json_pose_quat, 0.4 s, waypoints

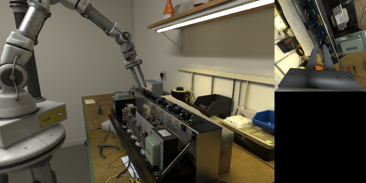R 369 407 246, 31 16 -94, -92 -22 -34, 17. Camera 706 -351 404, -42 88 -23, 90 43 -3
{"arm": {"position": [0.369, 0.407, 0.246], "rotation": [0.161, -0.776, 0.605, -0.074], "gripper": 0.017}}

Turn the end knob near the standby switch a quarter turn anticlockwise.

{"arm": {"position": [0.372, 0.407, 0.226], "rotation": [0.157, -0.776, 0.607, -0.075]}}
